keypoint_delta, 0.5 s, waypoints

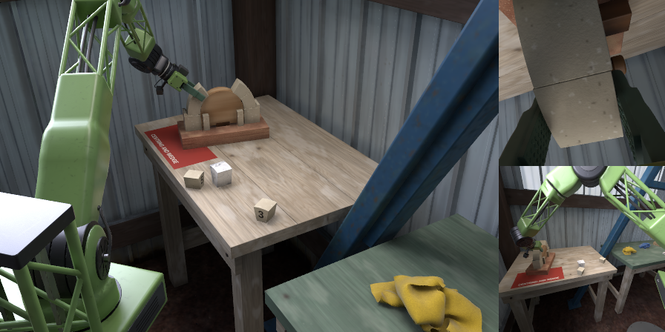R -193 649 1678, 71 68 17, -23 -1 97, 50. Base. Camera 815, -2 49 87, 100 4 0

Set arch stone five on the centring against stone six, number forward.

R468433483497504466500503510 B500500500
